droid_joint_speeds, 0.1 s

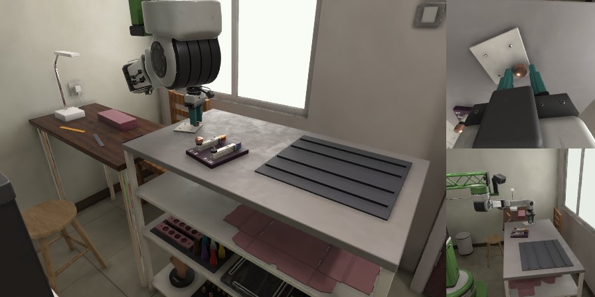R joints -74 74 84 54 -73 -85 -82, 786 417 881, 0 0 -100, 98 20 0, 37. Torso joints 440. Base. Camera -81 -412 1321, 71 56 -44, 61 -79 -1

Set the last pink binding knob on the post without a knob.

[-0.01, 0.00, 0.00, 0.01, 0.00, 0.00, 0.00, 0.61, 0.000, 0.000, 0.000, 0.00]
